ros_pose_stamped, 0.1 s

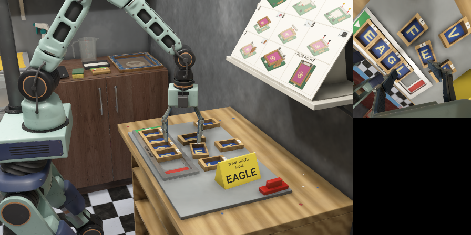R 478 -44 83, -1 0 -100, 98 -21 -1, 98. Camera 256 -1281 723, 15 90 -41, 99 -16 0
pose: {position: {x: 0.4779, y: -0.0437, z: 0.0828}, orientation: {x: -0.776, y: -0.630, z: 0.005, w: 0.003}}
gripper: {position: 0.0975}

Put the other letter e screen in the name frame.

pose: {position: {x: 0.4962, y: -0.0418, z: 0.0827}, orientation: {x: -0.894, y: -0.448, z: 0.004, w: 0.002}}
